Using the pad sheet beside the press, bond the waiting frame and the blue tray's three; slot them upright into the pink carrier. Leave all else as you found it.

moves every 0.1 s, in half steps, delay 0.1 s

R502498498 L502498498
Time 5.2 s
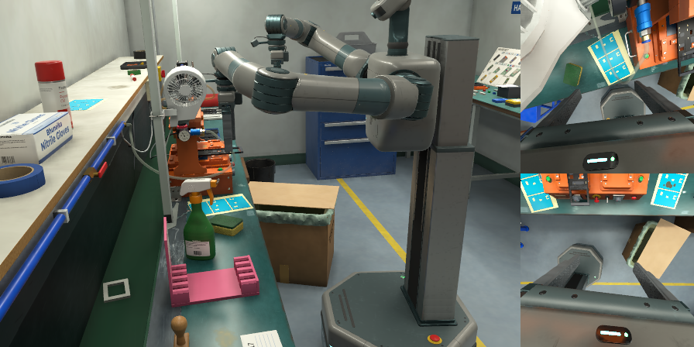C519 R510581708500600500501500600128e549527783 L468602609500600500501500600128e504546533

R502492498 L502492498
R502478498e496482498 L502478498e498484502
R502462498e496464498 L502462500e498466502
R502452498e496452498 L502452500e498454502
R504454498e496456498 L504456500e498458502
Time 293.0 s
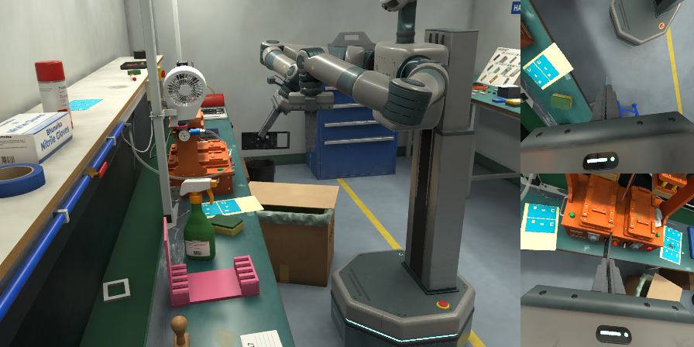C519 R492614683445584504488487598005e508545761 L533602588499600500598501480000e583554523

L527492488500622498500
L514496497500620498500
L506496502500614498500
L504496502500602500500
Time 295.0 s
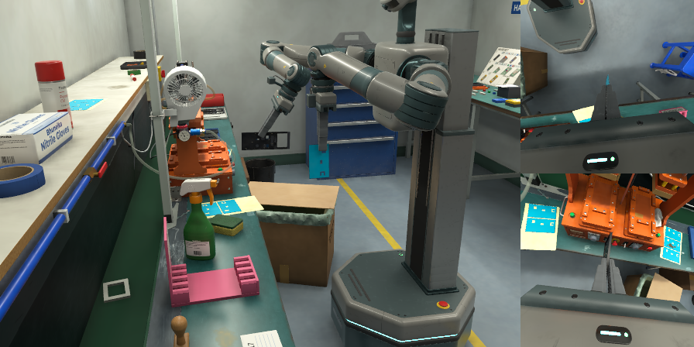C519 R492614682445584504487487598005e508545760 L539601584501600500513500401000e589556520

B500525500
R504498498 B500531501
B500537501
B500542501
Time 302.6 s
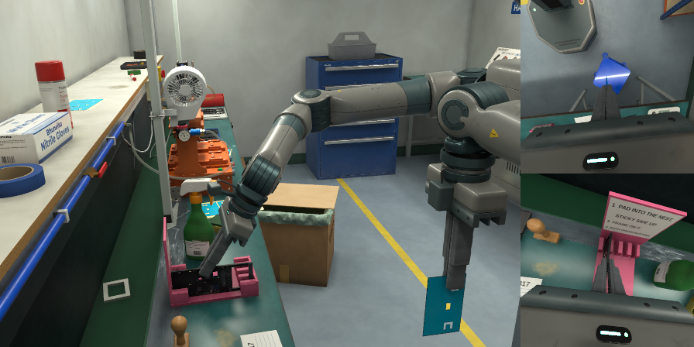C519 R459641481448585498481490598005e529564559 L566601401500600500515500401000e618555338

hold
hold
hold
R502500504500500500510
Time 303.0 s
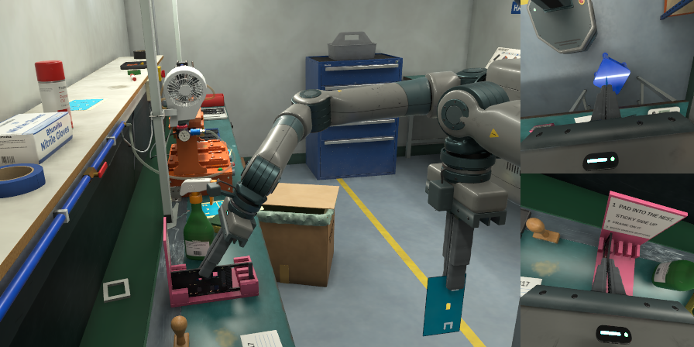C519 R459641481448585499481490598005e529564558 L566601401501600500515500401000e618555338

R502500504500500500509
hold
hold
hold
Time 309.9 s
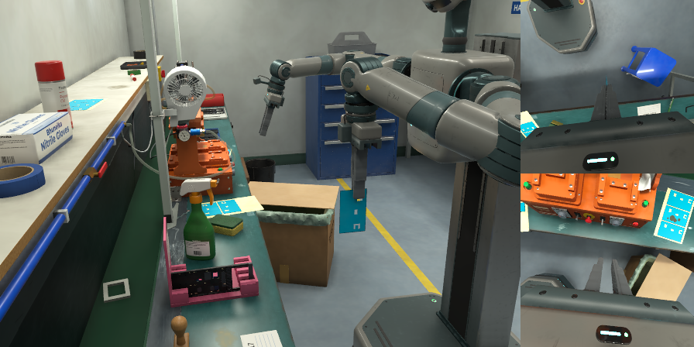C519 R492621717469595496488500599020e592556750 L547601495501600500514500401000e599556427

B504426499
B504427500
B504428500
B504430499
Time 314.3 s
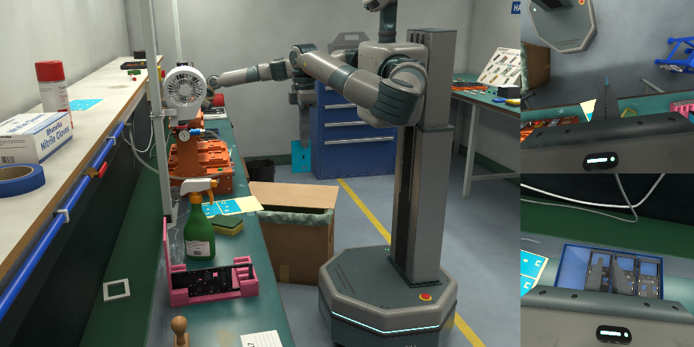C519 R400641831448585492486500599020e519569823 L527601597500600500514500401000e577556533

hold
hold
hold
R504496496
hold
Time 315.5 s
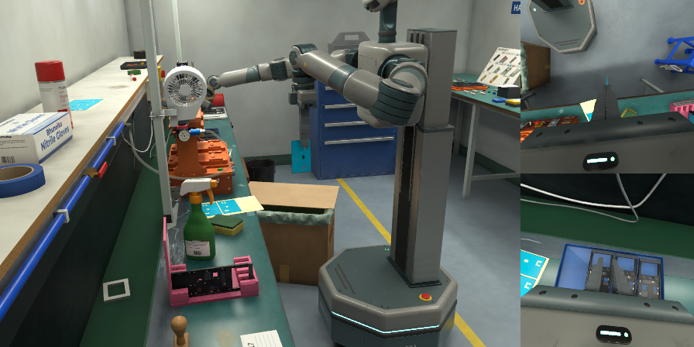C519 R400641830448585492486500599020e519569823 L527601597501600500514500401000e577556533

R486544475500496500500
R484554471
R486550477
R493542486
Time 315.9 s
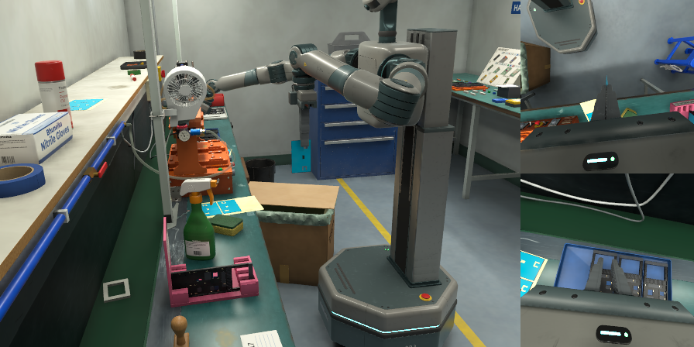C519 R398647827448585491484500599020e516572818 L527601597501600500514500401000e577556533

R498530494
R502526498
hold
R504508498500500502522
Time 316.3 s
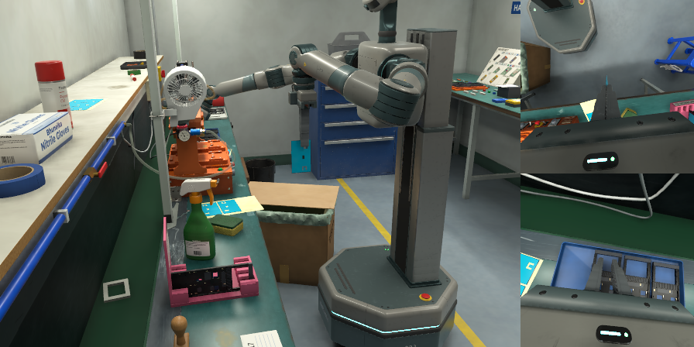C519 R397654826448585491484500599020e514577814 L527601597501600500514500401000e577556533

hold
hold
hold
hold
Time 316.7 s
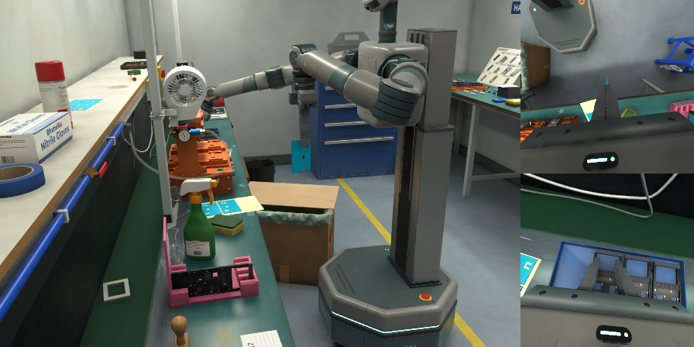C519 R397654826447584491484500599035e514577814 L527601597500600500514500401000e577556533

hold
hold
hold
hold
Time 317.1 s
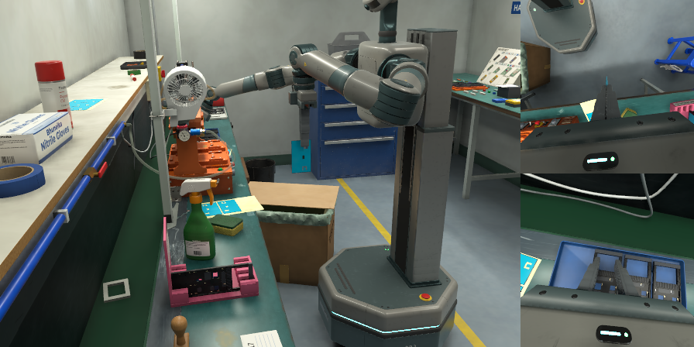C519 R397654826447584491484500599035e514577814 L527601597500600500514500401000e577556533

hold
hold
hold
hold
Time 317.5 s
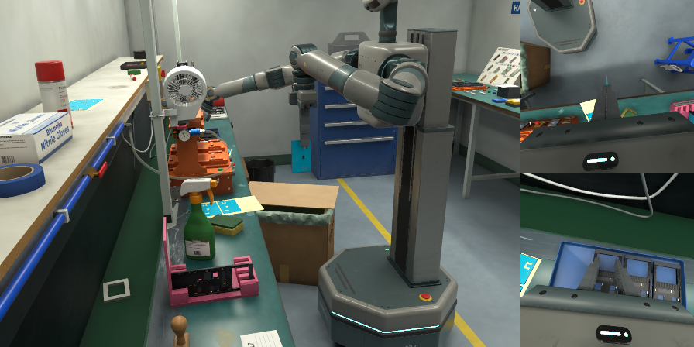C519 R397654826447584491484500599035e514577814 L527601597501600500514500401000e577556533

hold
hold
hold
hold
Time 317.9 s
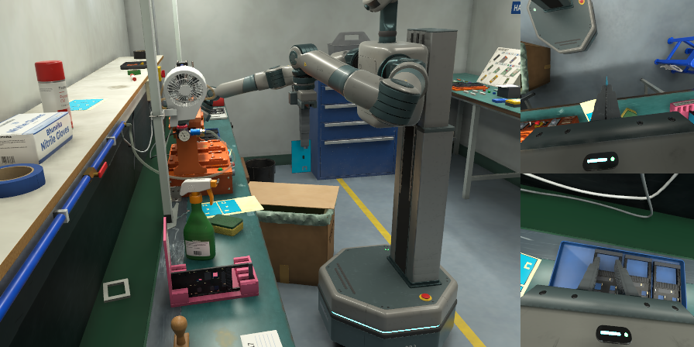C519 R397654826447584491484500599035e514577814 L527601597500600500514500401000e577556533

hold
hold
hold
hold
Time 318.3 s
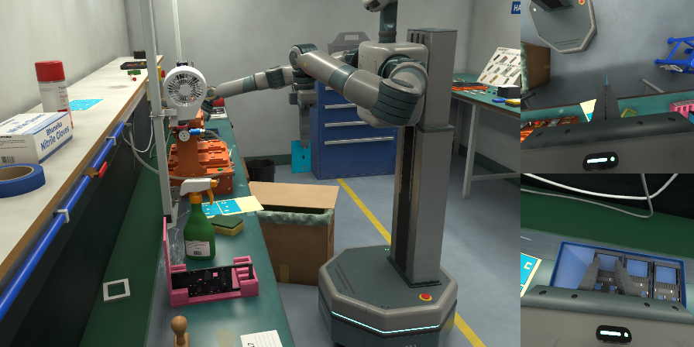C519 R397654826447584491484500599035e514577814 L527601597500600500514500401000e577556533

hold
hold
hold
hold
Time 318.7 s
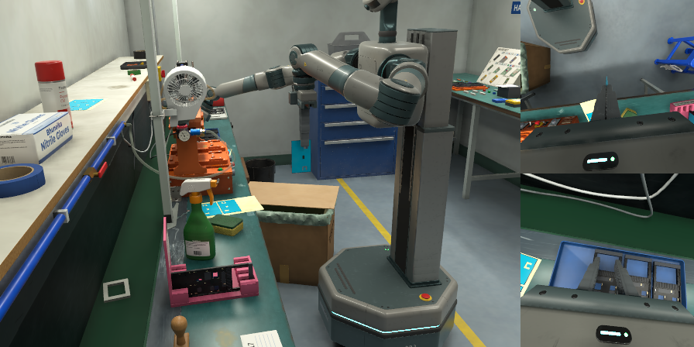C519 R397654826447584491484500599035e514577814 L527601597500600500514500401000e577556533

hold
hold
hold
hold
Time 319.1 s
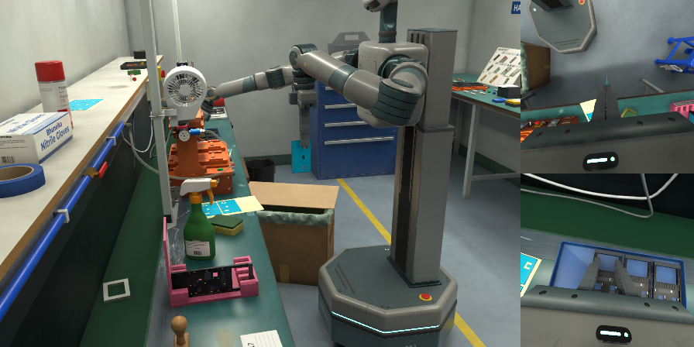C519 R397654826447584491484500599035e514577814 L527601597500600500514500401000e577556533

hold
hold
hold
hold
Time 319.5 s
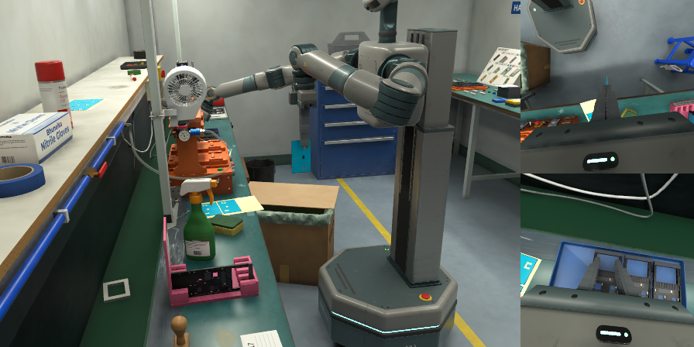C519 R397654826447584491484500599035e514577814 L527601597500600500514500401000e577556533

hold
hold
hold
hold
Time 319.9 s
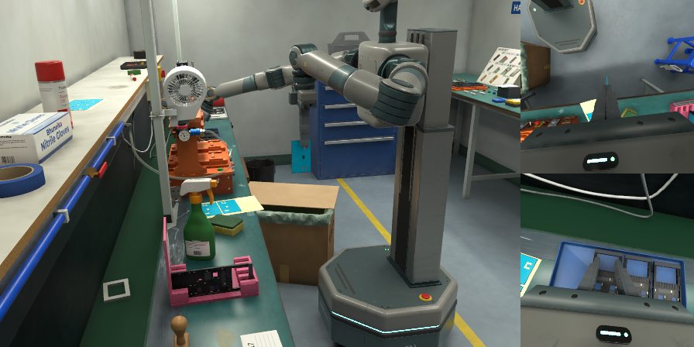C519 R397654826447584491484500599035e514577814 L527601597500600500514500401000e577556533

hold
hold
hold
hold
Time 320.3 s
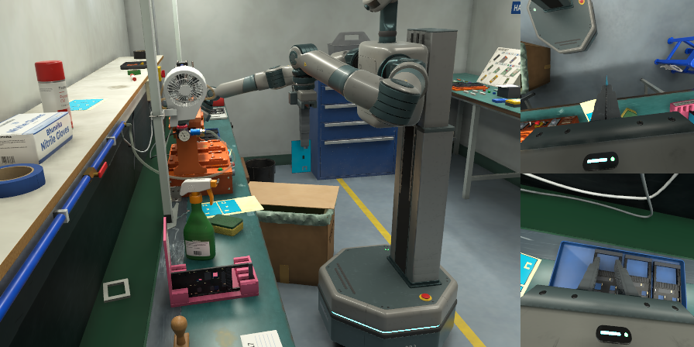C519 R397654826447584491484500599035e514577814 L527601597500600500514500401000e577556533

hold
hold
hold
hold
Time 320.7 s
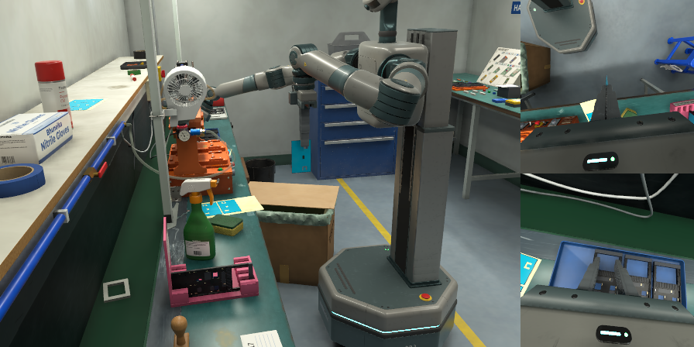C519 R397654826447584491484500599035e514577814 L527601597500600500514500401000e577556533

hold
hold
hold
hold
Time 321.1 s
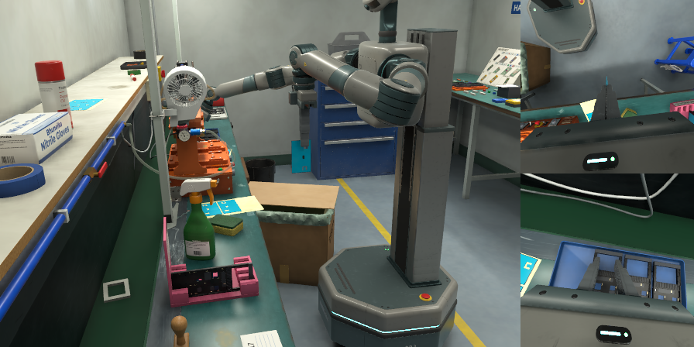C519 R397654826447584491484500599035e514577814 L527601597500600500514500401000e577556533

hold
hold
hold
R504498498
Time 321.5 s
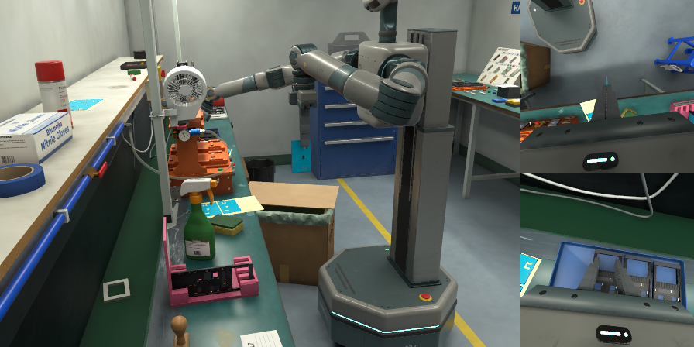C519 R397654826447584491484500599035e514577814 L527601597500600500514500401000e577556533

R504484498
R504464498500498498500
R514442495500494500500e508464526
R529430490500484500500e525456546
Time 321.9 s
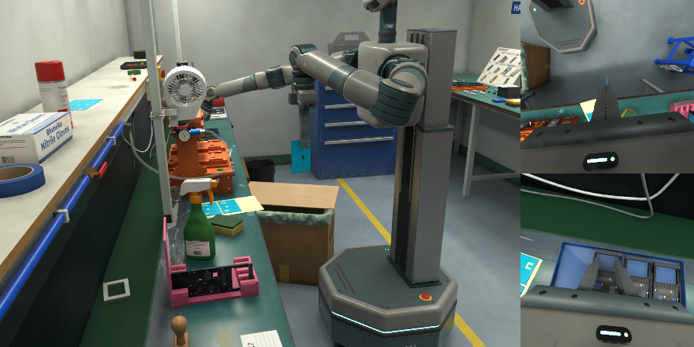C519 R397653825447585491484500599035e515576815 L527601597501600500514500401000e577556533

R559440480500468500500
R588458470500450500500
R608472463500438500500
R616478460498430500500
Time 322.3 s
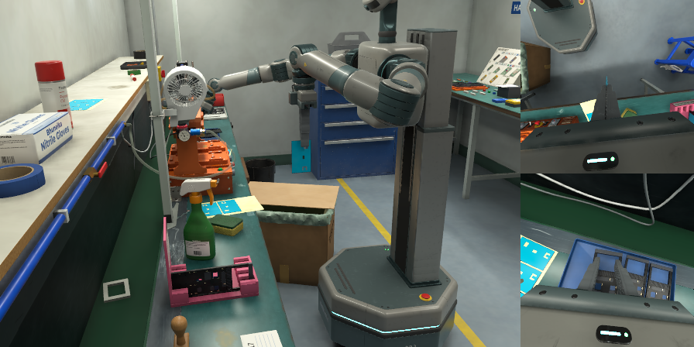C519 R404644823449585485470499595035e522570826 L527601597501600500514500401000e578556533

R617482458498428500500
R615488458498428500500
R609492459500428500500e540498533
R604498461500426498500e527500518
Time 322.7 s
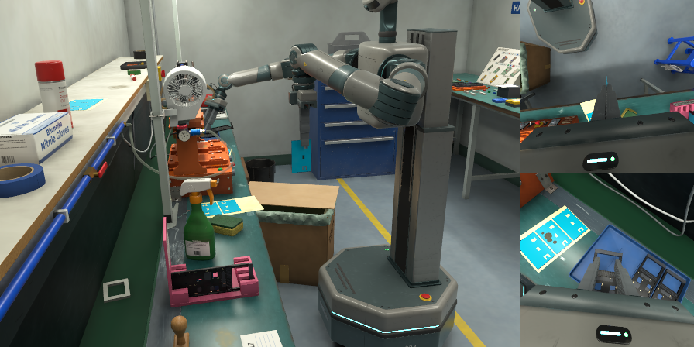C519 R422641817458585467437499578035e534569837 L527601597501600500514500401000e577556533

R594502462500426498500e508504505
R588508464498426498500e498510496
R580514465498428498500e489514489
R574520467498428500500e481516483
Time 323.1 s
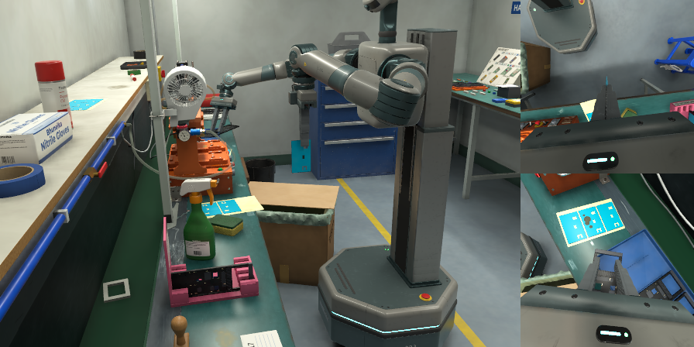C519 R437642811475585454412499547035e538569840 L527601597501600500514500401000e577556533

R570522469500428500500e472516478
R566522473500430500500e472516476
R559520478500440500500e472514478
R547516483500452498500
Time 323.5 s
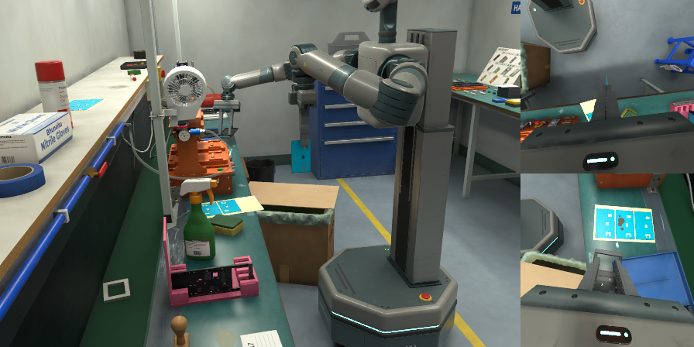C519 R448646806494585447400499509035e536572838 L527601597501600500514500401000e577556533

R531510488500468498500
hold
hold
hold
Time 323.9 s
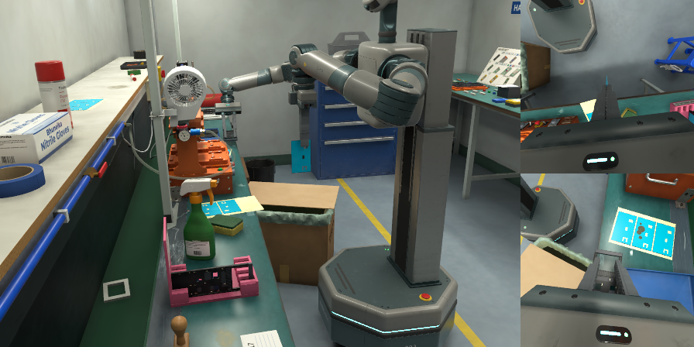C519 R454648804506585447401500488035e533573835 L527601597501600500514500401000e577556533

hold
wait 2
R502508498
R502520496500498500500
R502530496
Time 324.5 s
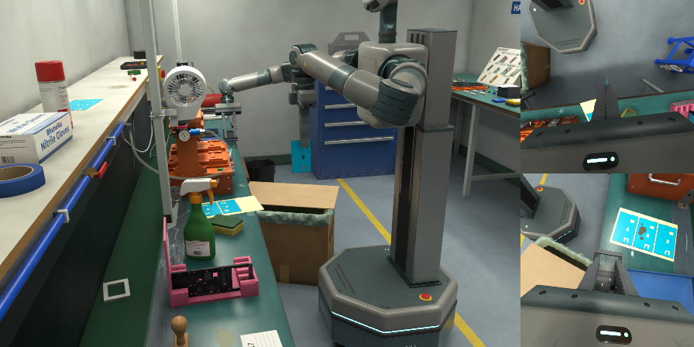C519 R454649803507585447401500487035e533573835 L527601597501600500514500401000e577556533

R502532494
R502528496500498502500
R502522496
R502514498
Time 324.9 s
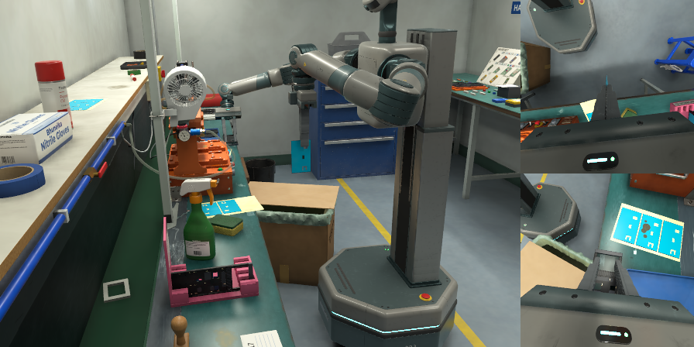C519 R454654803508585447401500486035e532576834 L527601597501600500514500401000e577556533

R500506500500500500490
R502500500500500500490
R502498500500500500495
hold
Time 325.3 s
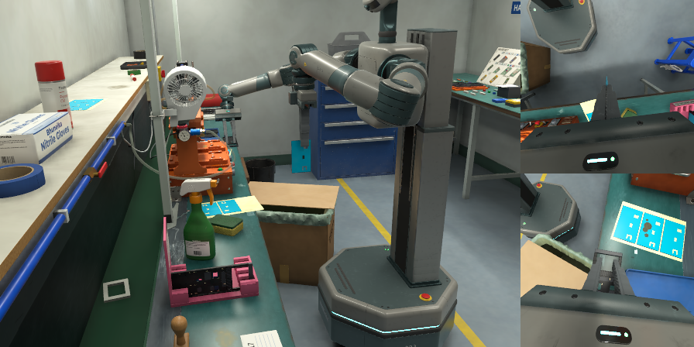C519 R454655803508585447401500485025e531577833 L527601597501600500514500401000e577556533

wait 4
R502496500
R502480500
R502460500500504500500
R500446496504520500500
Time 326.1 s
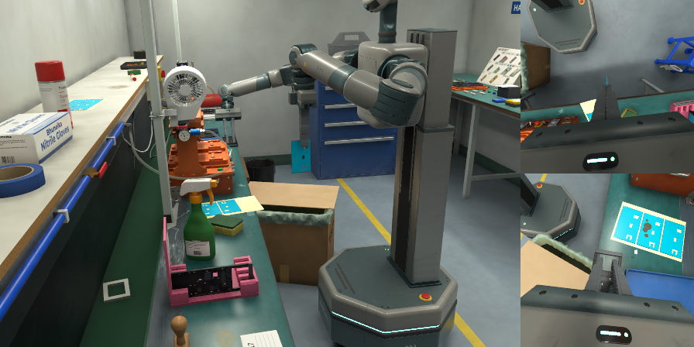C519 R454654803508585447401500485020e532577833 L527601597501600500514500401000e577556533

R498442494508540497500e537460538
R497452492512564495500e558450550
R497462492514584495500
R497472492516594493500
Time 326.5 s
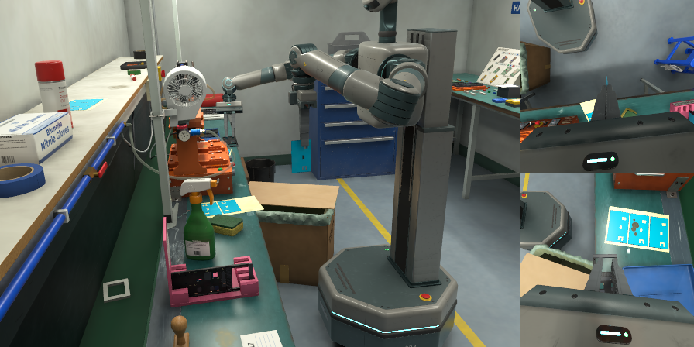C519 R453646802497587451400502509020e537571839 L527601597501600500514500401000e577556533

R497476492514596493500
R495480492514594493500
R496482494514596493500
R498486496511598491500
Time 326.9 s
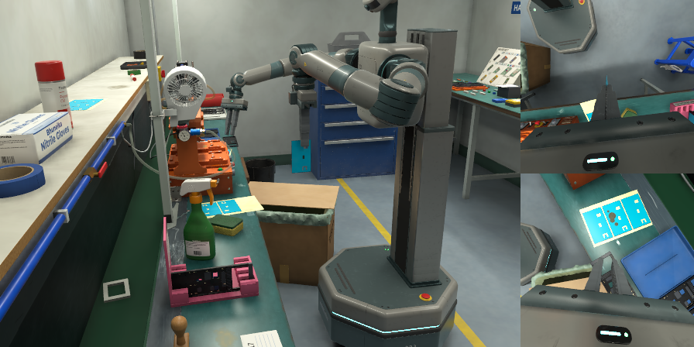C519 R452643801479592466418502557020e547565846 L527601597501600500514500401000e577556533

R498488502509600491500
R498490504505604492500e485488493
R498494506503606492500
R500496506503610490500
